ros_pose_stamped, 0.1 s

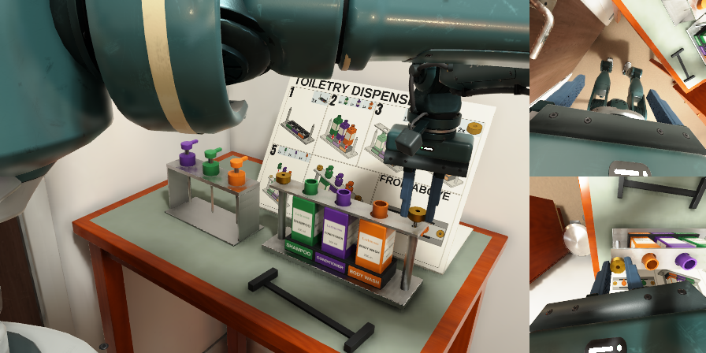R 356 -457 916, 0 0 -100, 30 95 0, 25. L 279 73 1137, 0 0 -100, 0 -100 0, 110. Base. Camera -291 -303 1257, 90 10 -42, 12 -99 1
right_pose: {position: {x: 0.3560, y: -0.4573, z: 0.9164}, orientation: {x: 0.151, y: 0.989, z: 0.002, w: 0.001}}
right_gripper: {position: 0.0245}
left_pose: {position: {x: 0.2790, y: 0.0734, z: 1.1365}, orientation: {x: 1.000, y: 0.000, z: 0.000, w: 0.000}}
left_gripper: {position: 0.1100}
base: {forward: 0.0000, left: 0.0000, turn_left: 0.000}

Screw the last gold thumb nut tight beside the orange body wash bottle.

right_pose: {position: {x: 0.3560, y: -0.4573, z: 0.9114}, orientation: {x: 0.151, y: 0.989, z: 0.001, w: 0.001}}
right_gripper: {position: 0.0196}
left_pose: {position: {x: 0.2790, y: 0.0735, z: 1.1365}, orientation: {x: 1.000, y: 0.000, z: 0.000, w: 0.000}}
base: {forward: 0.0001, left: 0.0000, turn_left: 0.000}
